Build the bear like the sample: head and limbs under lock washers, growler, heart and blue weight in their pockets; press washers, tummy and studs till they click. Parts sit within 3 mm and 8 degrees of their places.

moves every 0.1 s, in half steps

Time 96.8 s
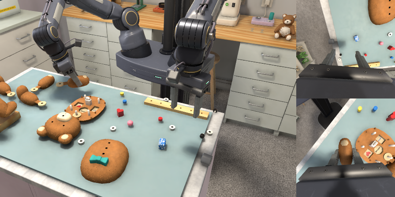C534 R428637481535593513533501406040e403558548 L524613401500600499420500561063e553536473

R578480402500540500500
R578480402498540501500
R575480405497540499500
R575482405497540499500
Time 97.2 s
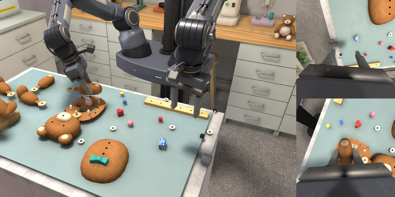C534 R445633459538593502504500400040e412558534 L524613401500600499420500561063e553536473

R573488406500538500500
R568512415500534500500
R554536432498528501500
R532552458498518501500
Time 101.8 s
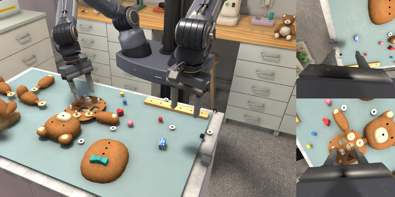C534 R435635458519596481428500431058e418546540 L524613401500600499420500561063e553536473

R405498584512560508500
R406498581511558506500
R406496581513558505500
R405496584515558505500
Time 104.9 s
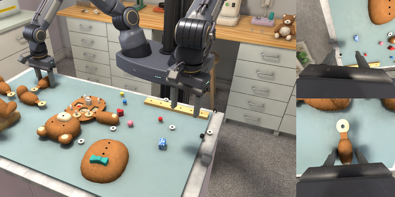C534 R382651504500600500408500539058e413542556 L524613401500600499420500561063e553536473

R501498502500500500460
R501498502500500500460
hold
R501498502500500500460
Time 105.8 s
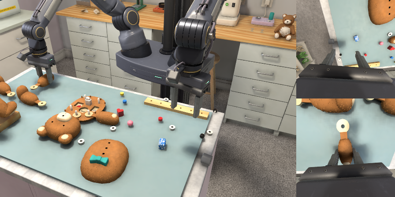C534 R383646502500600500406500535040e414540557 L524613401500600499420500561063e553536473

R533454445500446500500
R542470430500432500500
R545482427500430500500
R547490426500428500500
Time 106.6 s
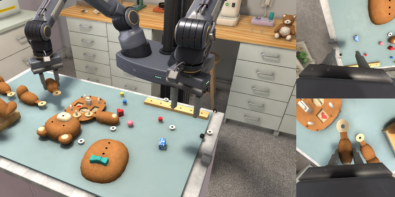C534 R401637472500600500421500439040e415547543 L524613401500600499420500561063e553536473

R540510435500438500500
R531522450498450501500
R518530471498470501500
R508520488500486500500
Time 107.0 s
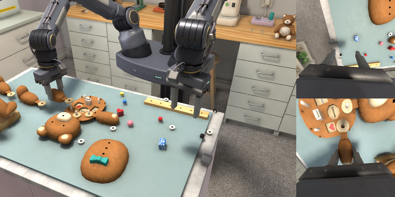C534 R408642461500600500447500415040e416554534 L524613401500600499420500561063e553536473

hold
R501498502
hold
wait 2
R500498504
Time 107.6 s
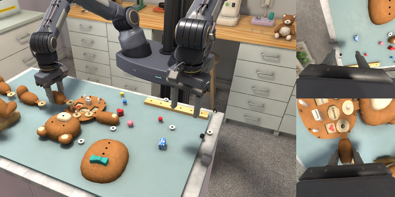C534 R408643460500600501449501414040e416555533 L524613401500600499420500561063e553536473

hold
hold
R499498503
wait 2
R500506500
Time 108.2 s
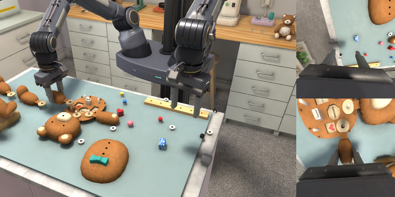C534 R408643461500600501449501414040e415554533 L524613401500600499420500561063e553536473

R502512499
R502514499
R501514502
R501516502
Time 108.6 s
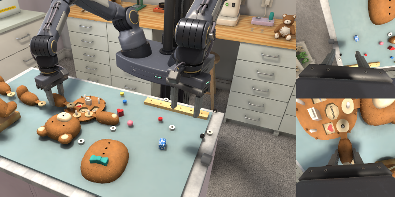C534 R408646460500600501449501414040e415556532 L524613401500600499420500561063e553536473

R501516502
R499516503
R499516503
R501514502
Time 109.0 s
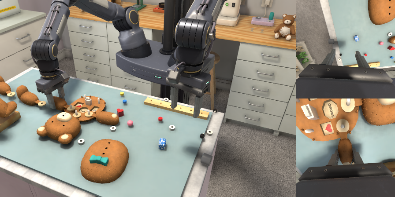C534 R408650460500600501449501414040e415558531 L524613401500600499420500561063e553536473

R501508502
hold
hold
R501500502498500501524
hold
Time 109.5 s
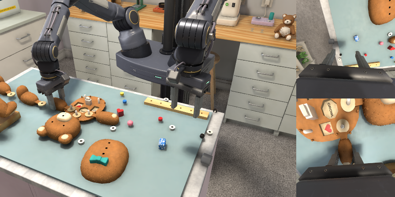C534 R408651460500600500449500414040e415558531 L524613401500600499420500561063e553536473

hold
hold
hold
hold
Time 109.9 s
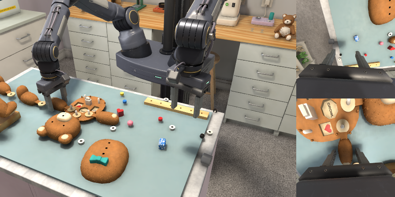C534 R408651460500600500449500414064e415558531 L524613401500600499420500561063e553536473

R502492504
R502468504
R497444503
R479436507
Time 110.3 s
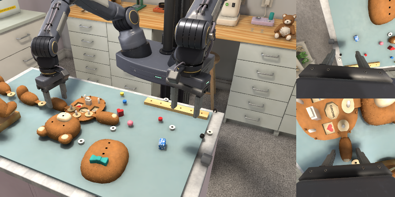C534 R407645460500600500449500414064e415555533 L524613401500600499420500561063e553536473

R457444516
R424456526502498499500
R403470532
R397484533500498500500
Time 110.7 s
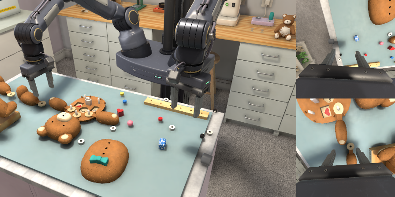C534 R393636465500600501450501413064e412554537 L524613401500600499420500561063e553536473

R399492534498498501500
R424508526500498500500
R449518519500498500500
R476514510
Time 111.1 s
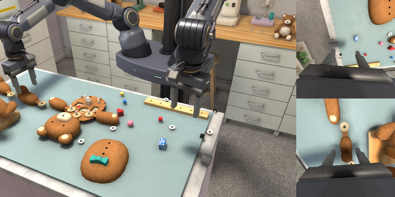C534 R376637470501600500451501413064e407559540 L524613401500600499420500561063e553536473

hold
R503500501
hold
hold
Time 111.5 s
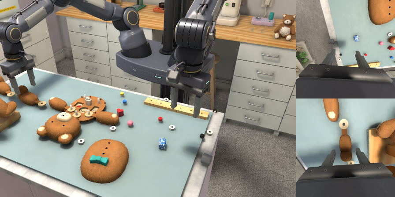C534 R375638470500600500451500413064e407560540 L524613401500600499420500561063e553536473

hold
R503498501
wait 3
R501528502
R501558502500502500500e486530493
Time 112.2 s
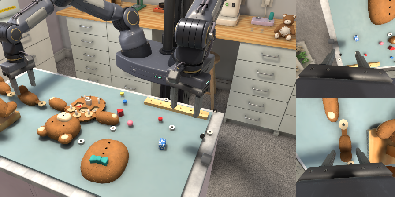C534 R375640470500600500451500413064e406560539 L524613401500600499420500561063e553536473

R501564502e488532492
R501552502e491526493
R503526501e494516496
hold
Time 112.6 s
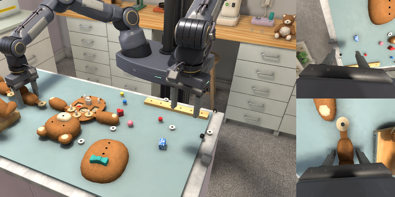C534 R375651470500600500451500413064e404566538 L524613401500600499420500561063e553536473

R501498502
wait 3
R501498502500500500460
R501498502500500500460
R501500502498500501460
hold
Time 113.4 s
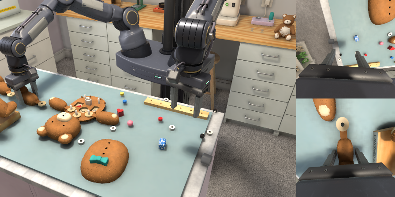C534 R375651470500600500451500413051e404566538 L524613401500600499420500561063e553536473

R501498502500500500460
R501498502500500500460
R503498501500500500490
R502498504500500500490
R503484503500502500490
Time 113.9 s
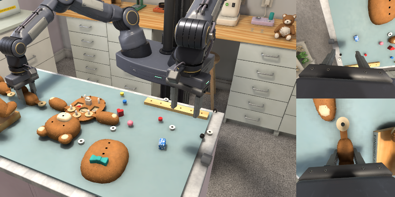C534 R375651470500600500451500413045e404565539 L524613401500600499420500561063e553536473

R510460504500504500500
R535448511500516500500
R571454524500534500500
R601468533500548500500
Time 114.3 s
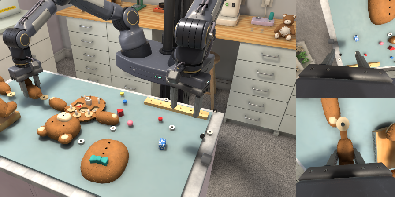C534 R382643472500600500440500420045e407556542 L524613401500600499420500561063e553536473

R618480539500556500500
R624490541502560499500
R624492541501560497500
R621494540501558497500
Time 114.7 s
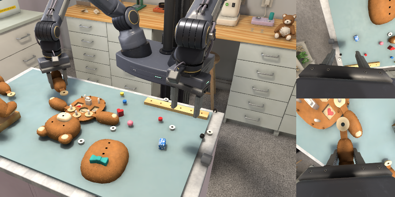C534 R408640481500600500412500453045e417541549 L524613401500600499420500561063e553536473

R618498539501558497500
R601506533500550500500
R571518524500536500500
R541520515499520498500
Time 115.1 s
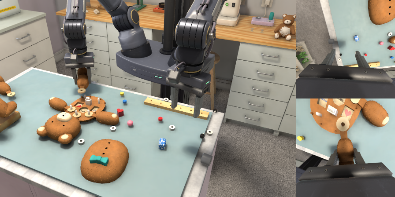C534 R430641488499600500401499487045e427533550 L524613401500600499420500561063e553536472

R516512506501508497500
R503502503
R501498502500500500500
hold
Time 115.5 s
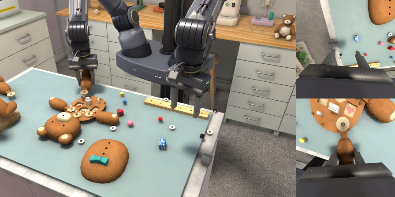C534 R432643489501600500400501491045e427533549 L524613401500600499420500561063e553536472

hold
R500504500
R502510499
R503514501
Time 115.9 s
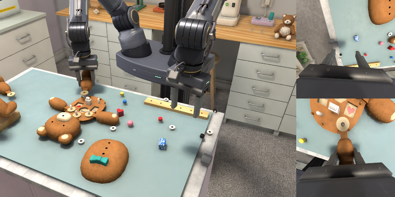C534 R432644488500600500400500491045e427534548 L524613401500600499420500561063e553536473

R501514502
R499514503
R499516503
R501518502
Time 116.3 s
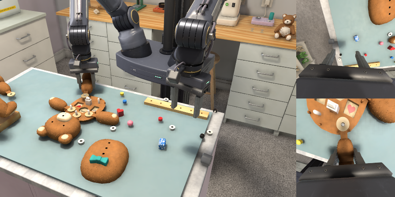C534 R432647488500600500400500491045e426535546 L524613401500600499420500561063e553536473

R501516502
R501512502
R501508502
R501504502
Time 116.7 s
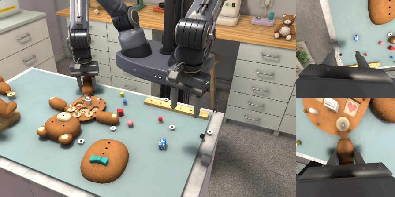C534 R432650488500600500400500491045e426537544 L524613401500600499420500561063e553536473

hold
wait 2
R499498503500498500515
hold
hold
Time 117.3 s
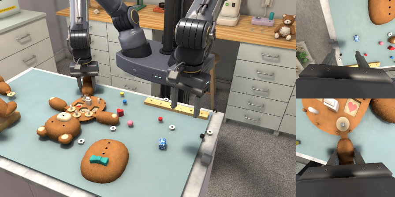C534 R432651488500600500401500490051e426537544 L524613401500600499420500561063e553536473

hold
hold
hold
R501480502
R501446502
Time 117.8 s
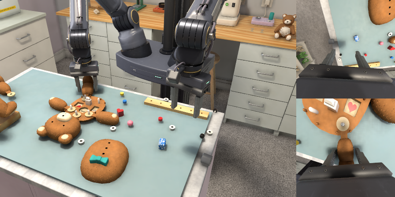C534 R432649488500600500401500490060e426536545 L524613401500600499420500561063e553536473

R513428499
R533436497500502500500
R563462491
R597486483
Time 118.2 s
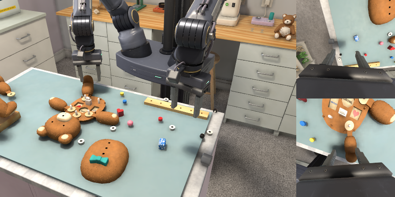C534 R439637487500600500400500491060e431531550 L524613401500600499420500561063e553536473

R620508480500502500500
R626520479e541510443
R607530485
R576536490
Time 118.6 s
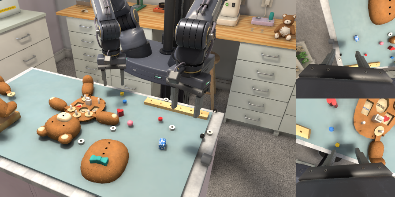C534 R464641483500600500400500492060e440532539 L524613401500600499420500561063e553536472

R543528495
R517514499
hold
hold
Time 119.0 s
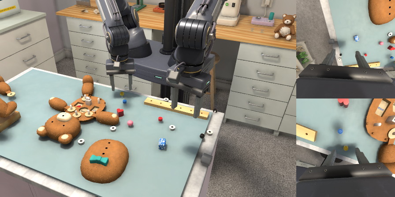C534 R470645482500600500400500492060e443534535 L524613401500600499420500561063e553536473

hold
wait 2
R497498503
hold
hold
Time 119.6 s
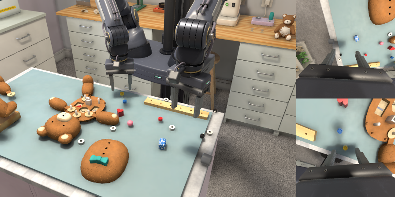C534 R469645482500600500400500492060e442534535 L524613401500600499420500561063e553536473

hold
R500522500500502500470
R501542497
R501532497
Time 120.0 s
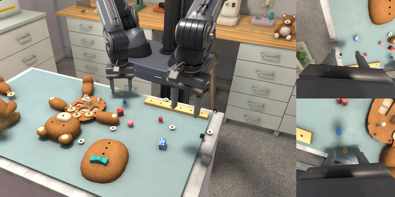C534 R469650482500600501400500493056e443536532 L524613401500600499420500561063e553536473

hold
R502500504
hold
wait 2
R499498503500500500470
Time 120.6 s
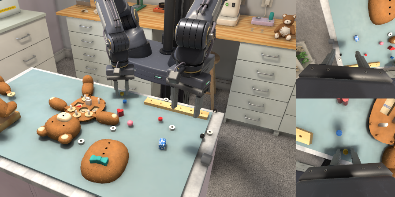C534 R470651482500600500400500492030e443537531 L524613401500600499420500561063e553536473

hold
hold
hold
hold
hold
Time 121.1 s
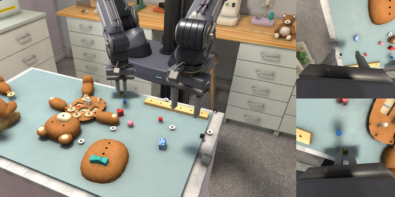C534 R470651482500600500400500492014e443537531 L524613401500600499420500561063e553536473

R506486500498502501500
R519466494
R547458482500504500500
R579464471500506500500
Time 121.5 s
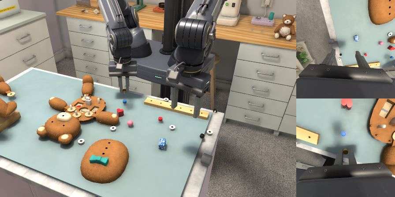C534 R474645480500600500400500494014e446535532 L524613401500600499420500561063e553536473

R601478462500508500500
R608492459500508500500
R596506464500508500500
R566518476499506498500
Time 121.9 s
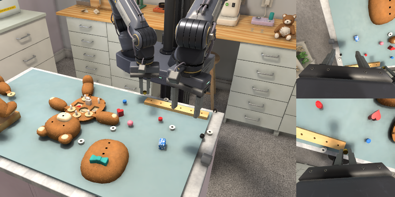C534 R496643471499600500400499500014e460538523 L524613401500600499420500561063e553536473

R538520488
hold
hold
hold
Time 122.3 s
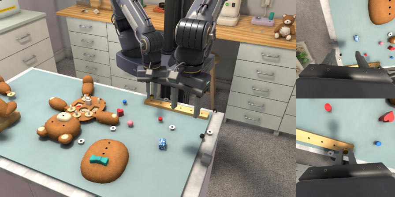C534 R501646469500600500400500502014e463541521 L524613401500600499420500561063e553536473

R499500503
R500504500
R499510498
R500514500
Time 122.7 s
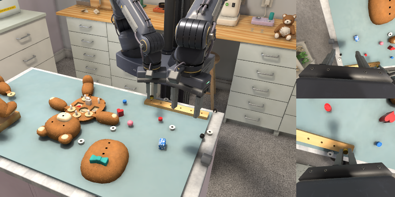C534 R501647469500600500400500501014e463541520 L524613401500600499420500561063e553536473

R498514501
R499510503
R501512502
R501506502
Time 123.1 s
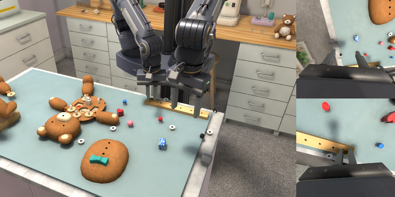C534 R501650469500600500400500502014e464543519 L524613401500600499420500561063e553536472

hold
hold
R501500502500500500510
R501500502500500500505
hold
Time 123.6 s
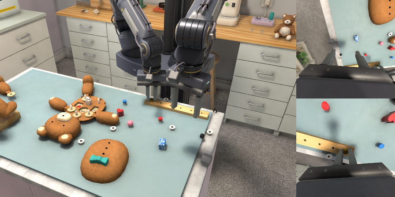C534 R501650469500600500400500502023e464543518 L524613401500600499420500561063e553536472

hold
hold
hold
R495484504498502501500
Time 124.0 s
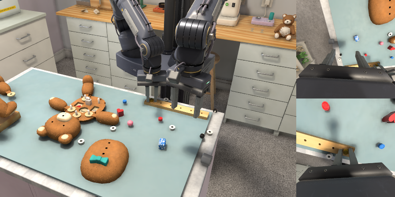C534 R501650469500600500400500502019e464543518 L524613401500600499420500561063e553536473

R489460505498504501500
R466448508497514499500
R430456510496528500500
R401470513494538500500
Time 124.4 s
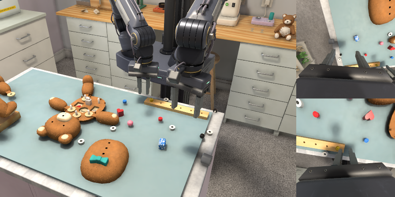C534 R491641470500600497401500516019e459537525 L524613401500600499420500561063e553536473

R387482515492546501500e450474545
R379490516493550503500
R375494518493550503500
R377492517493548505500
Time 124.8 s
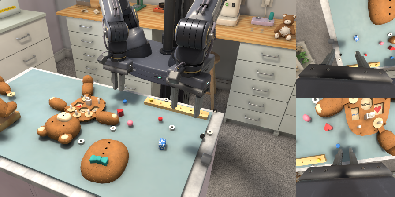C534 R464639473496600492414501551019e449531535 L524613401500600499420500561063e553536472

R377492517493548505500
R379492516493548505500
R380492518494548507500
R378492519495548509500
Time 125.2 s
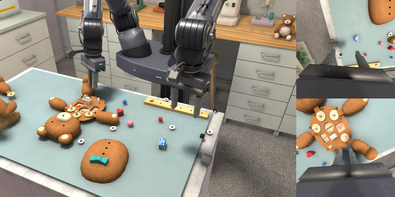C534 R438637476489599491438500578019e444529542 L524613401500600499420500561063e553536473

R375492518495548509500
R377494517497548508500
R376492520497548508500
R377492522497548508500
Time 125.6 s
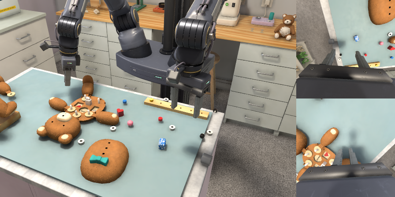C534 R411636479481598494469500595019e439530543 L524613401500600499420500561063e553536473

R377492522498550510500
R378492519499550509500
R380492518499546509500
R379492521499548509500
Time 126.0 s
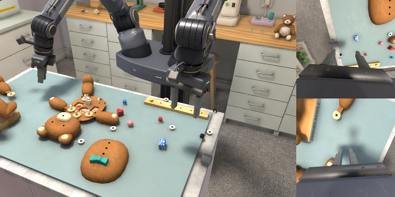C534 R384634483473596502506500600019e434534540 L524613401500600499420500561063e553536473

R381492522500548511500e462540472
R381492522502548510500
R377492524504548509500
R379494523503548507500
